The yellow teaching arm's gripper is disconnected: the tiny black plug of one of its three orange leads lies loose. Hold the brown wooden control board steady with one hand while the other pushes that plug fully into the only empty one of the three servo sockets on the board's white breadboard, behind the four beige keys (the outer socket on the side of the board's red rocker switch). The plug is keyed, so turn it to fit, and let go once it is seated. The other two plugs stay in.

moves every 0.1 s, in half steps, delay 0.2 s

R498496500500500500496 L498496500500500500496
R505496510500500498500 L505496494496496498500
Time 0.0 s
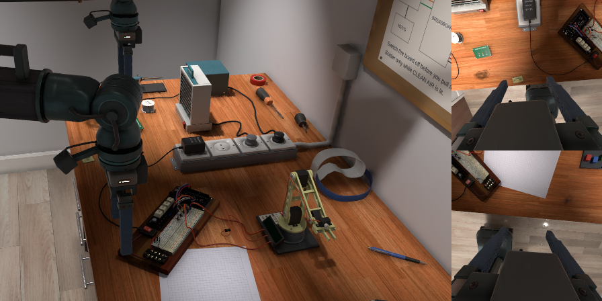C532 R469651419500600501534500406080e444588418 L447651560500600499533499406080e423588553

R516496527503500494491 L515496487492488495491
R526496544503500492500 L524496482489480491500
R535496555503500488485 L532494477485474491485
R541494564503500486500 L536492473481472490500
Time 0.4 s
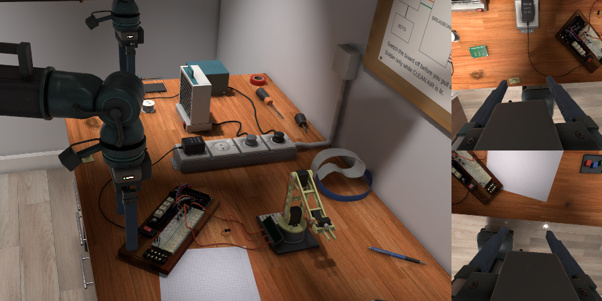C532 R474651427505600502534500406065e445588422 L451651557505600493543492410066e424588553

R541492564505500486494 L539488471479470490494
R541492564505500488500 L537486471479470490500
R541492564505500488494 L535486471479470492495
R541492564505500486500 L535484471478472494500
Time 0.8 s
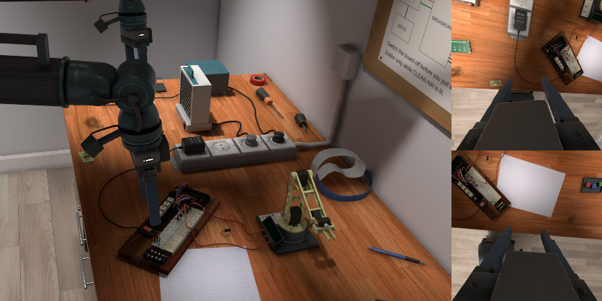C532 R482650439513599505534500406059e449588433 L459649552513597481559477423059e427588555

R539490562505500486495 L537482471478472494494
R539488562503500488500 L536480473478472494500
R539488562503500488494 L536478473476472496494
R539488562505500486500 L535476471476472496500
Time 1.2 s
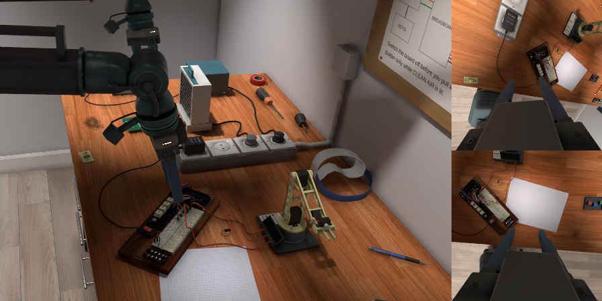C532 R491649453522597508534500406048e452588443 L467646545522593470573464442048e429588556

R539488560505500486495 L535476471476472498495
R539488562505500488500 L535474471474472498500
R539488560505500488494 L536472473474474498494
R537486561503500488500 L534470473474474500500
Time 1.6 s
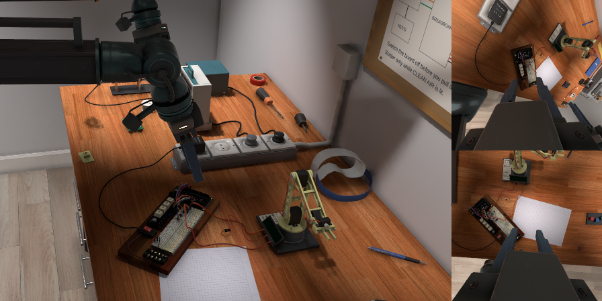C532 R500648467531595511534500406037e456588454 L476642539531586459582454467037e432588557

R537484559503500486495 L534470473474474502495
R537482559505500486500 L534468473474476502500
R539484558505500488494 L534466473474476502495
R539484560505500488500 L534466473472476504500
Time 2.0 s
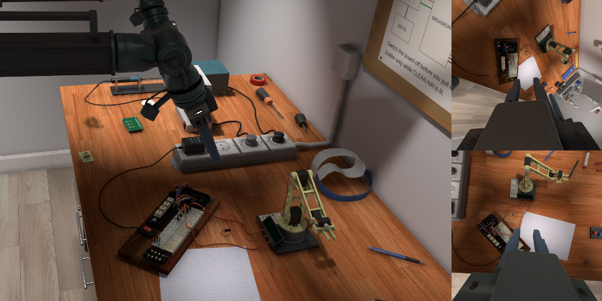C532 R509645480539591514533500406026e460588464 L484637533539577450587451493026e435588557

R537482559503500488496 L534466475472476504496
R534482553503500488500 L530466477474478504500
R530484549503500490500 L526468478476482504500
R523486538503500492500 L522472482482486502500
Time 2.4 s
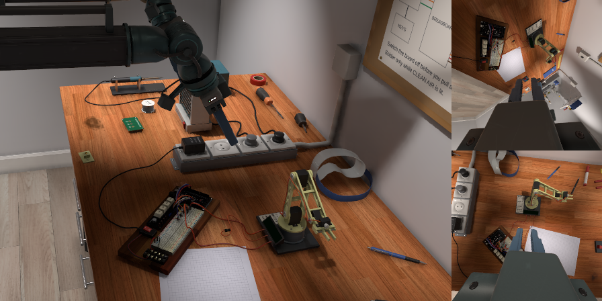C532 R517643493547587516533500406016e464588474 L492630528547567442587455518017e438588556

R516488527503500494500 L515478485486490501500
R509490515502500496500 L507484491492494501500
L502490496498498500497
L498494500500500500497
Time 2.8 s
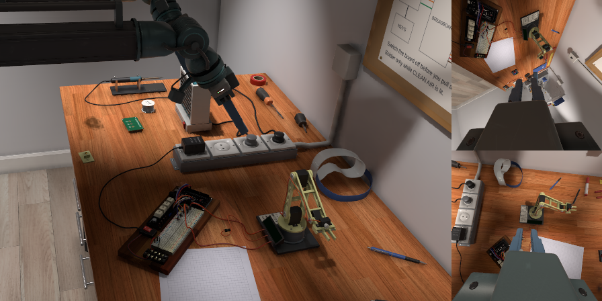C532 R521642500550585518533500406016e466588479 L495627525550561439586459530017e440588556

L498494500500500500497
L498494500500500500497
R498494500 L498496500500500500497
hold
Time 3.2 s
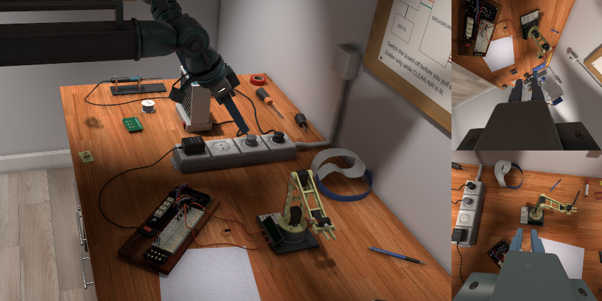C532 R521641500550584518533500406016e466588479 L496627525551561439586459531014e440588556

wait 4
R498500500 L498500500
R498508500e504514500 L498508500e502514500
R498518500e502522500 L498518500e502522500
R498528498e502532500 L498528500e502532500
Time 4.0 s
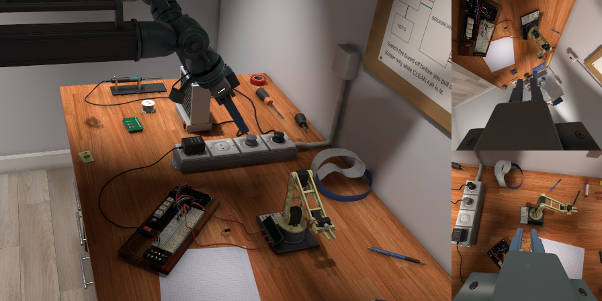C532 R521643500550584518533500406016e466589479 L496628525550561439586459531014e440589556

R498536498e504540500 L498536498e502540500
R498542500e506544503 L498542498e504544498
R498548500e510544503 L498548500e506544497
R498550500e510544503 L498550500e506544499
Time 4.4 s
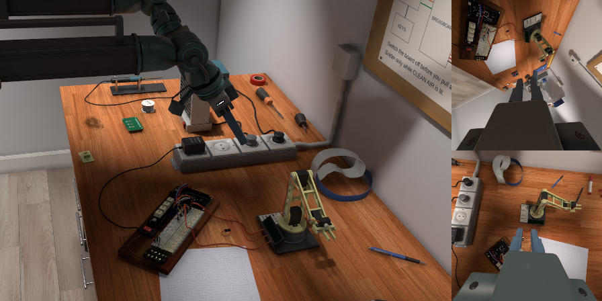C532 R521651500550585518533500406016e466598479 L496636525550561439586459531014e440598556

R498548500e508542503 L498548500e504542498
R498548500e506542503 L498546500e504542498
R498546500e504544502 L498544500e504544500
R498546500e504542500 L498544498e502542500
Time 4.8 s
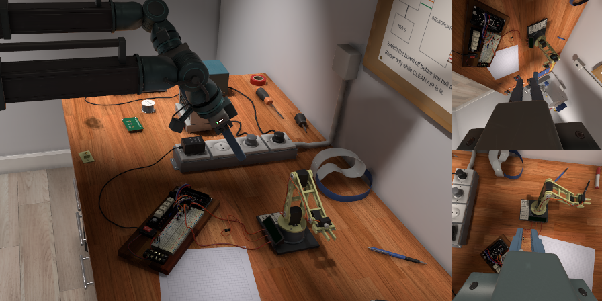C532 R521663500549585517533500406016e467608479 L496649525550562440587460530014e440608555

R498546498e504542500 L498544500e502542500
R498546498e504544500 L498544500e502544500
R498546500e504544500 L498544500e502544500
R498546500e504544502 L498544500e502544500
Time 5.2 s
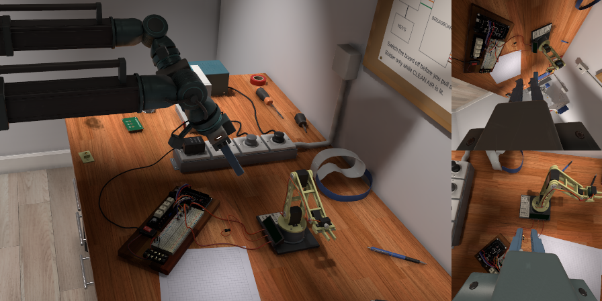C532 R521672500549585517533500406016e467618479 L496657525550562440587460530014e440618555

R498546500e504544502 L498544500e502544500
R498548500e506544503 L498548500e504544498
R498548500e504544502 L498546500e504544498
R498546500e504544500 L498544498e502544500
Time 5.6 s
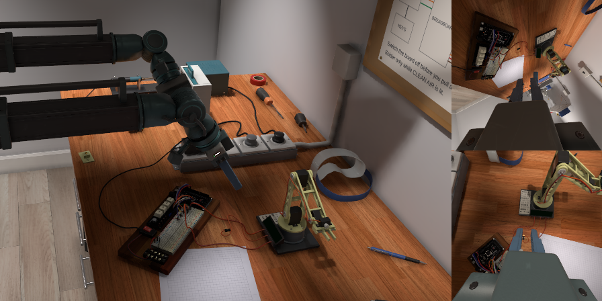C532 R521683500549586517533500406016e467628479 L496669525550563440587460530014e440628555

R498546500e504544500 L498544500e502544500
R498546500e504544500 L498544500e502544500
R498546500e504544500 L498544500e502544500
R498546500e504544500 L498544500e502544500
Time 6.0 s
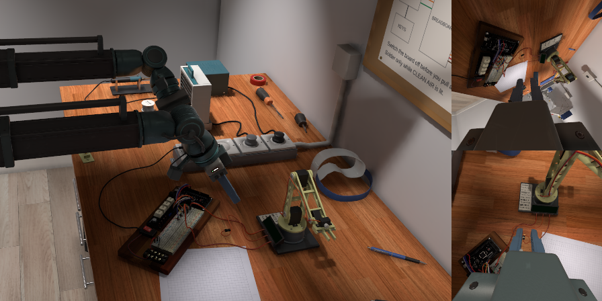C532 R521692500549585517533500406016e467638479 L496677525550562440587460530014e440638555

R500546500e504544500 L498544500e504544500
R500546500e504542500 L498544500e504542500
R498542498e500542500 L498540500e502542502
R498534498e494544497 L498532500e500544504
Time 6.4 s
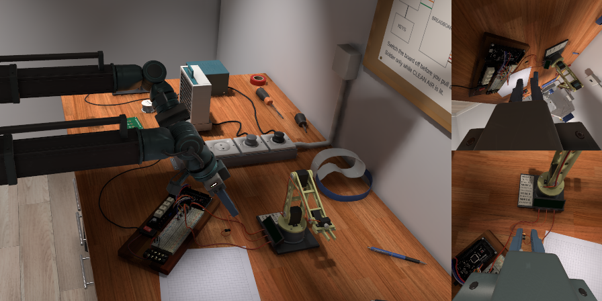C532 R521702500549585517533500406016e467648479 L496687525550562440587460530014e440648555

R498522500e496532500 L498522500e500532502
R498510500e500516500 L498510500e502516500
L498500500
hold
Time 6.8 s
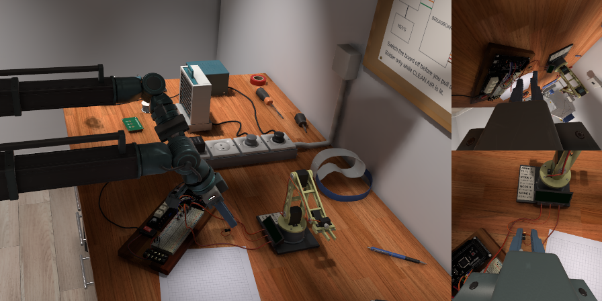C532 R521708500550584518533500406016e466655479 L496693525551561439586459531014e440655556

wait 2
R498498502500500502500
R498502504497500506500
R500504504497498508500
R500506504497498508500
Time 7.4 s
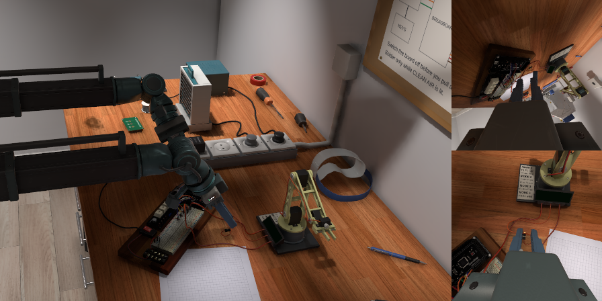C532 R521708500549585518533500406016e467655480 L495693525550561439586459531014e440655556

R498506502495500510500
R498506502495500510500
R498504500497500510500
R498504500497500510500
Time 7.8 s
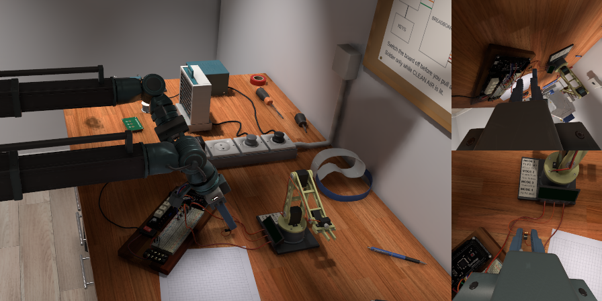C532 R521711501544589515534500406016e471655482 L496694525551561439586459531014e440655556

R500504500497500512500
R500504500497500510500
R498502498497500510500
R498502500495500510500
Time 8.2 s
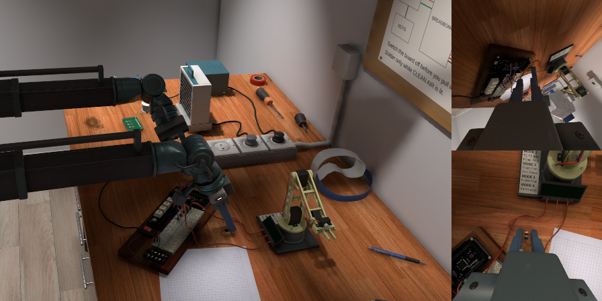C532 R521713501536592513534500406016e475655483 L496694525551561439586459531014e440655556

R500502500495500510497
R498500500497500508496
R498498500499500506508
R498498500499500506500
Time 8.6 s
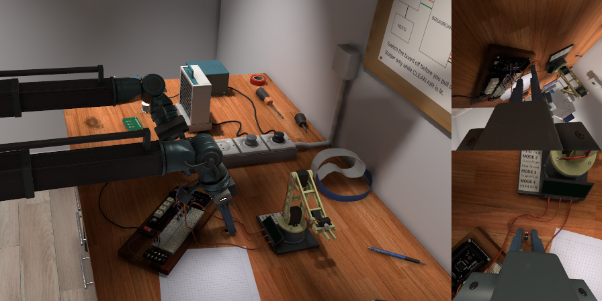C532 R521715501530595510534500406016e479655485 L495693525551561439586459531014e440655556

R498498500
R498498500500500502495
hold
hold
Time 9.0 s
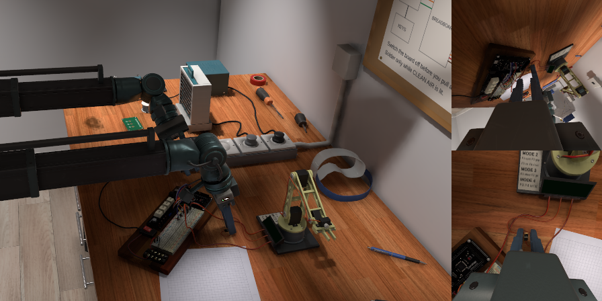C532 R521715501528595510534500406014e480655485 L495693525551561439586459531014e440655556

hold
R498498502500500502497
hold
hold
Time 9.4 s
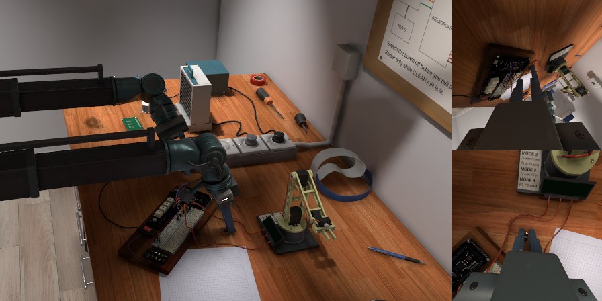C532 R521715501528595510534500406007e480655485 L495693525551561439586459531014e440655556

hold
R498492502500500500497 L500492498
R498480502e502480500 L500480498e502480500
R498462502e502466500 L498464500e502466500
R498452500e504458498 L496452500e502458500
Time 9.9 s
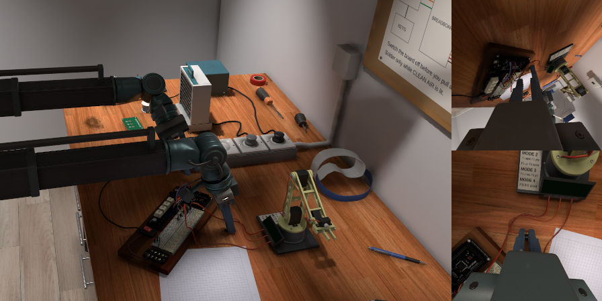C532 R521713501528596509534499406006e480653485 L496691525550561439586459531014e440653556

R498456498e504462498 L498456500e502462500
R498474498e504478498 L500474500e504478500
hold
R500496500
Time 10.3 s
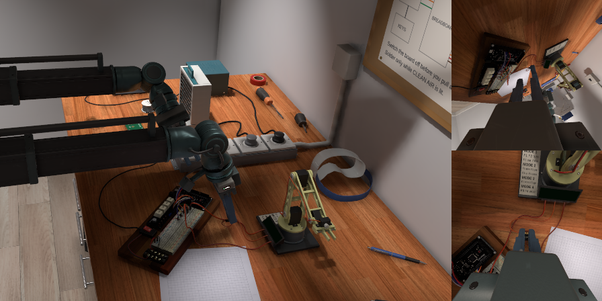C532 R521706501528596510534500406006e480646485 L496685525551561439586459531014e440646556

hold
hold
R498494500502502500500
R494494499506508503500
R490494499510514505500
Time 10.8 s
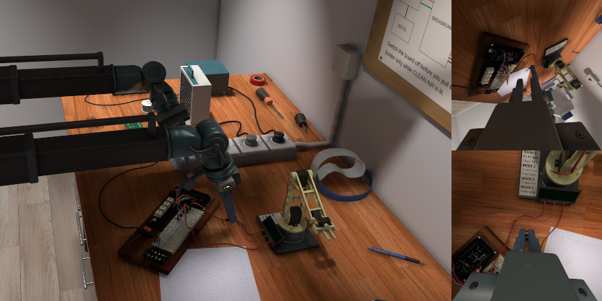C532 R521706501528596510533500406006e480646485 L496685525551561439586459531014e440646556

R488494499514520505500
R486492499518526506500
R486492499519530508500
R486492499519530510500
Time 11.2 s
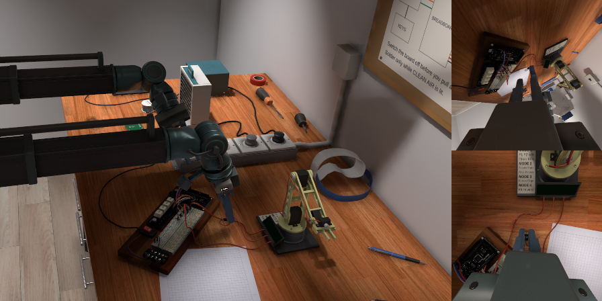C532 R520706501526595514522509403006e479646482 L496685525551561439586459531014e440646556

R486490501519528510500
R484490499519528510500
R484490499517528510500
R486490499517528510500
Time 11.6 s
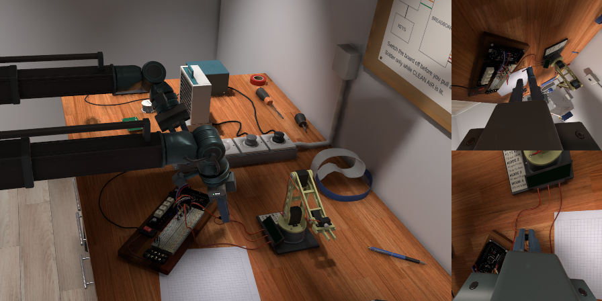C532 R516706501523594524496526403006e478646477 L496685525551561439586459531014e440646556

R486488499517528512500
R484488499519528512500
R484488501517528514500
R486488499517528514500
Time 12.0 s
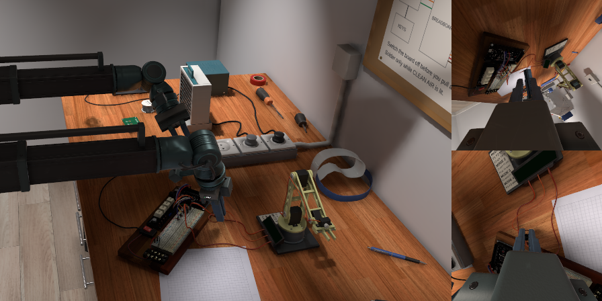C532 R513704500521592532473537411006e476646472 L496685525551561439586459531014e440646556

R486486499517528514500
R484486499517528514500
R486486499517526516500 L498494498
R486486499517526516500 L498496496
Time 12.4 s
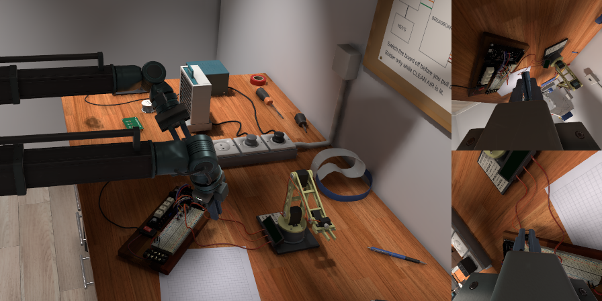C532 R511703500519590538453543423006e474646468 L496685525551561439586459531014e440646556

R486486499517526516500 L499496492502500500500
R484484499517526516500 L499498488502498500500
R486484499517526517500 L502500480504496500500
R486484499515526517500 L503502468506496503500
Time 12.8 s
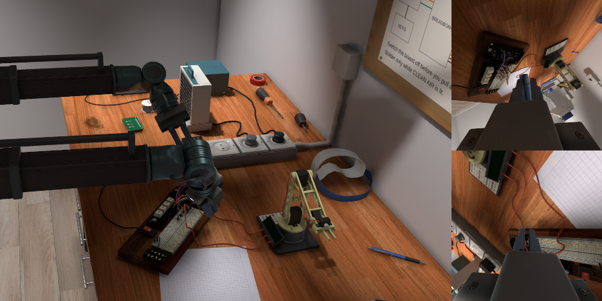C532 R508701500517587546434544440006e473646463 L496685524551561439586459531014e440646554

R488486499513522515500 L505506446508492503500
R488486501513518513500 L508510430510488503500
R492490499507512509500 L508510426510488503500
R496494500502504502500 L508508432510490501500
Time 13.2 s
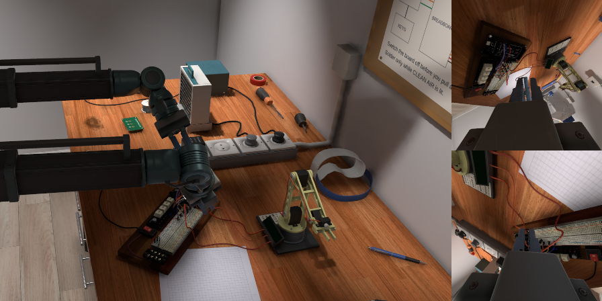C532 R505699500515584553418540460006e471646460 L497687512553566446585459534014e440646541

L505506448508492501500
L501502464506494501500
L500498482
hold
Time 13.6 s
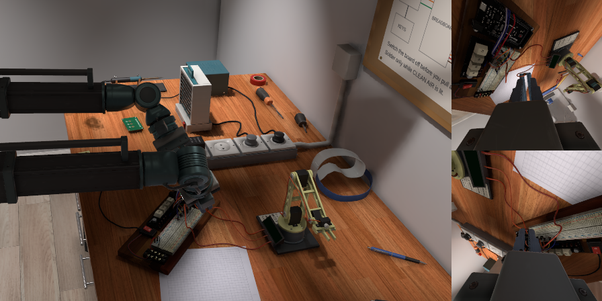C532 R505698500515583553416539462006e471646460 L499690502555569453583458536014e439646526

hold
hold
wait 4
R498492500502500500500 L500496496502500498500
R498490500506500503500 L505496492504498496500
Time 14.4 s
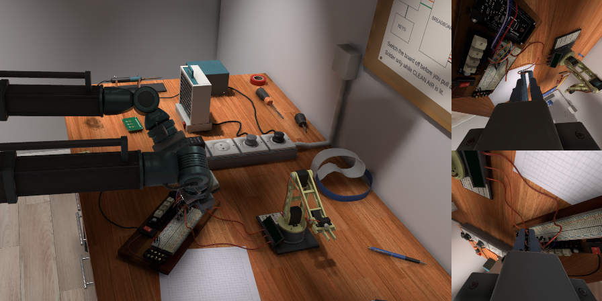C532 R505698500515583553417539462006e471646460 L499690500556569454583458536014e439646526

R498486500508500503500 L509498487508498495500
R498484500510500503500 L511500489513496493500
R498482500512500503500 L508500497517496493500
R498480500512500503500 L506498505517496491500
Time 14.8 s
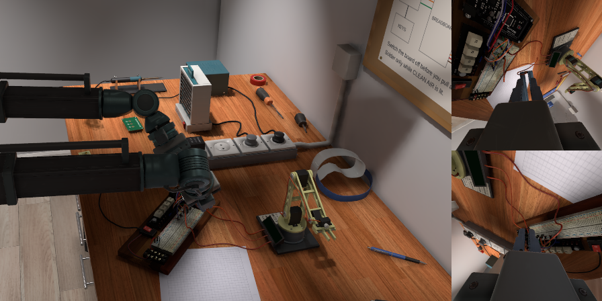C532 R505697500513581558416540464006e472646457 L501690498559570460581453535014e439646521

R498482502510500503500 L503498510517496491500
R498484502508500503500 L501498514517494493500
R500486500506500503500 L501498516519492494500
R500490500504500502500 L501498512519492494500
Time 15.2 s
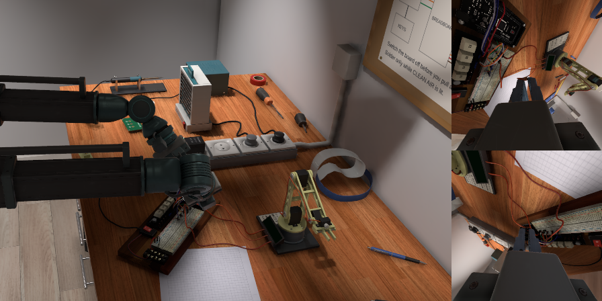C532 R505694500511576564415540467006e473646454 L502691500564571471577444531014e437646516

R498496500500500500500 L499502506516492497500
R498500500496500498500 L498506504516490501500
R498504500492500497500 L498506502514490505500
R498504500492500497500 L498504498512490505500
